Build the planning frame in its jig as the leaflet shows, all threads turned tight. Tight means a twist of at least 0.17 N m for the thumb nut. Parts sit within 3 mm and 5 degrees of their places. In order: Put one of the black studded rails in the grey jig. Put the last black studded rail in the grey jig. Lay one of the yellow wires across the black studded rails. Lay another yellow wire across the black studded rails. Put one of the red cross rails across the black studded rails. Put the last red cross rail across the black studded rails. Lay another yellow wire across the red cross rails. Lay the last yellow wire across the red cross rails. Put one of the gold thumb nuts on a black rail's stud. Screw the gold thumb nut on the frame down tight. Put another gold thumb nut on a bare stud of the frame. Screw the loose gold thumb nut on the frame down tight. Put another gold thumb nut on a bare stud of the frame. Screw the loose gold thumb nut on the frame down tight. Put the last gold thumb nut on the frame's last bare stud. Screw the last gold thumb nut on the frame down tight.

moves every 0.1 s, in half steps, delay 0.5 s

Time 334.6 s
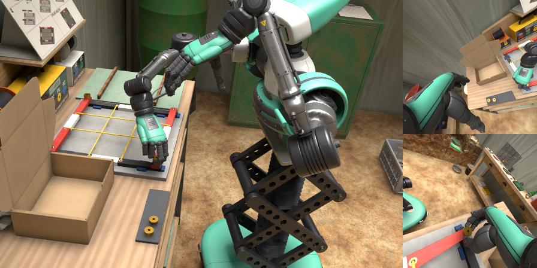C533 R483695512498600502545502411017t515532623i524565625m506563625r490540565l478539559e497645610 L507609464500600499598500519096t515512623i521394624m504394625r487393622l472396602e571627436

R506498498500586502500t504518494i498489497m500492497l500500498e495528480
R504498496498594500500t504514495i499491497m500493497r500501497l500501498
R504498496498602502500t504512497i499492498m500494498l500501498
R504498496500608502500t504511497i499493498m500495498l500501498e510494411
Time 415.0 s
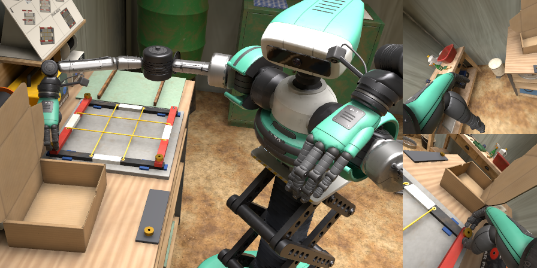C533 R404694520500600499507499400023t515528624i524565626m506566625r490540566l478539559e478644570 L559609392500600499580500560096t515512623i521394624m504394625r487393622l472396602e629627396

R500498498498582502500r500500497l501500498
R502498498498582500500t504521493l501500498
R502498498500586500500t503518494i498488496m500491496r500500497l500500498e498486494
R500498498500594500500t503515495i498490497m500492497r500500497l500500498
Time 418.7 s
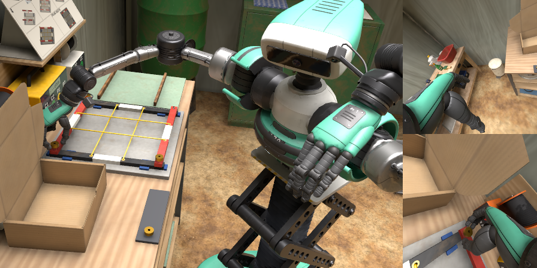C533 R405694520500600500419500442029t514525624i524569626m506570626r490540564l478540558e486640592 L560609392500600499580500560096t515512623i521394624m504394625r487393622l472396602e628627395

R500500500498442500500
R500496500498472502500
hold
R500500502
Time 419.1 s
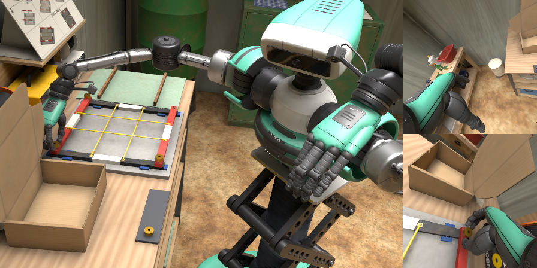C533 R404694520500600500469500405029t514525624i524569626m506570626r490540566l478539559e482642584 L560609392500600499580500560096t515512623i521394624m504394625r487393622l472396602e628627395

R500500502502500500500
R500500500
hold
R498500500500502500500t501504501i500494500m500494500
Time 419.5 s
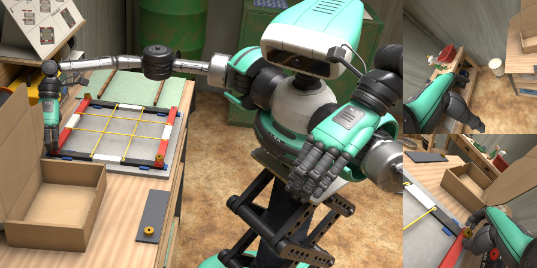C533 R405694520500600498511498401029t514525624i524569626m506570626r490540566l478539559e477643569 L559609392500600499580500560096t515512623i521394624m504394625r487393622l472396602e628627395

R496500502500504500500
R496500502500508500500t500504500i500494499m500494499
R498498500500514500500t500504499m500498499
R500500502502534500500t501512497i499493498m500495498r500501498l501500499
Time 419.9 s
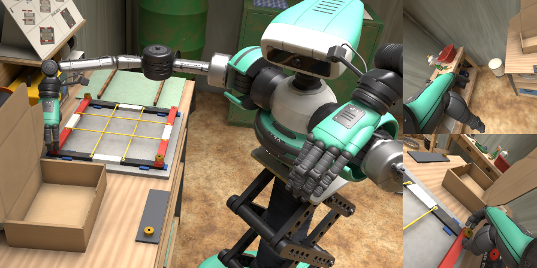C533 R405694520500600499511499401029t514525624i524569626m506570626r490540566l478539559e477643569 L559609392500600499580500560096t515512623i521394624m504394625r487393622l472396602e628627395

R500500502502562502500t502520493i498489497m500491496r500500497l501500497
R502498502500580502500t503525491i498486496m500488495r500500497
R502498502498586502500t503523491m499490495r500500497
R502498500498584500500t503521492m499489495r500500497l500500498e524484550
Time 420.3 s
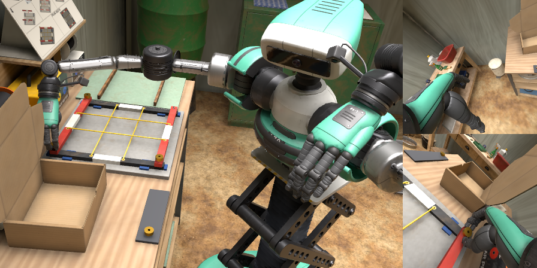C533 R404694520500600499508499400021t515529625i524565626m506564626r490540566l478539559e477643569 L560609392500600499580500560096t515512623i521394624m504394625r487393622l472396602e628627395

R502498498498582500500t503518494i497488496m499491497r500500497l500500498
R502498498500582500500t503516495i498490497m500492497r500500497l500501498
R502498498500582500500t504514496m500494498r500500497l501501498
R502500498500588500500t503512497i499492498m500495498l500501498e491486483
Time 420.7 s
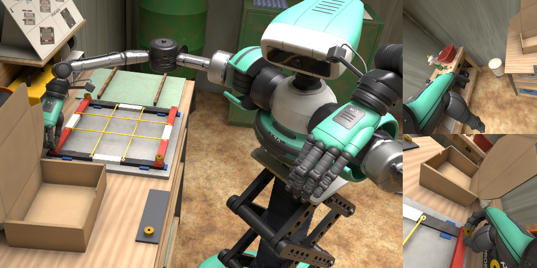C533 R404694520500600501468501405016t514532624i524563625m506562625r490540564l479540557e482642584 L560609392500600499580500560096t515512623i521394624m504394625r487393622l472396602e628627395

R502498498500600500500t503510497i498493498r500501498l500501498
R500498498502608500500t503509498i498494499m500496499l500501498
R500500496502610500500t503508498i499494498m500497499r500501499
R500498496502586502500r499501499e475488428
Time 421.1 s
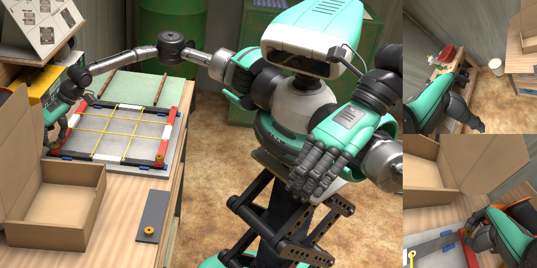C533 R404694520500600500419500442015t514532624i524563625m506562625r490540560l479540554e486639592 L559609392500600499580500560096t515512623i521394624m504394625r487393622l472396602e628627395

R500498498502544500500t503508498i499496498m500498499
Rt503507498i499496499r499501499
Rt503508498r500502499
Rt503511497i499494498m500496498
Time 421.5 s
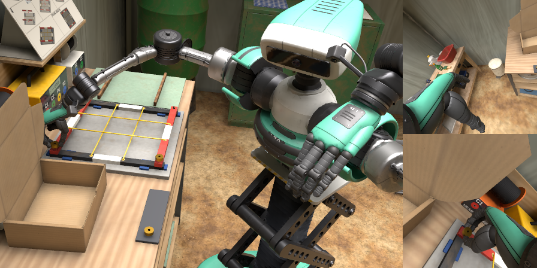C533 R404694520500600499400500509017t514531624i524563626m506562625r490541558l478541552e483637585 L559609392500600499580500560096t515512623i521394624m504394625r487393622l472396602e628627395

Rt502506499i499497499m500498499r500501500
R500498498500498500500t499500500i500500499m500500501r500499500
R500498498500494500500t500499500i500501500m500501500
R500498500500492500500t500498500i500502500m500502500r500499500
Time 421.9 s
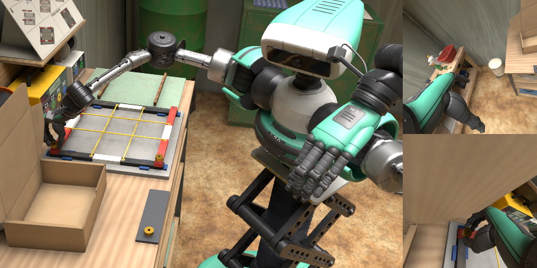C533 R404694520499600500412500547017t514530624i524563625m506562625r490542557l478542551e479635576 L559609392500600499580500560096t515512623i521394624m504394625r487393622l472396602e628627395

R500500500500484500500t501498500i500502500m500503499
R502500500500474500500t501497500i500503500m500503500
R502500502500450500500t501496500i500504500m500505500r500500503l500499503
R500500504500420500500t501497500r500499504
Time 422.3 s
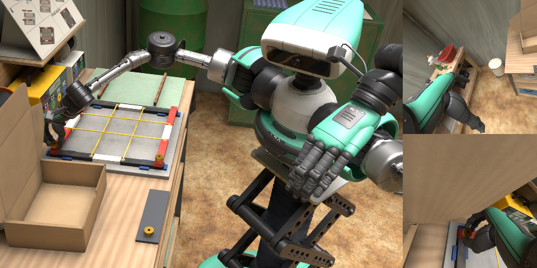C533 R404694520500600500411500546019t513529624i524563625m506562626r490542556l478542551e479635576 L559609392500600499580500560096t515512623i521394624m504394625r487393622l472396602e628627395

R500500504500406498500r500497504l501497504
R502500504500404500500i500501500r500499505l501499504
R500500502498408500500m501501500r500500504l500500503e516504531
R498498502498412500500r500501503l500500503
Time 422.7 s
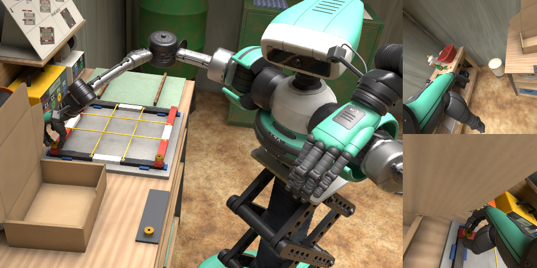C533 R404694519500600500405500530025t514526624i524566625m506566625r490542556l478542551e480636579 L559609392500600499580500560096t515512623i521394624m504394625r487393622l472396602e628627395

R498498502498414500500r500500502
R500500502498416500500r500500502
R498498500498416500500l500500501
R498498500500416500500
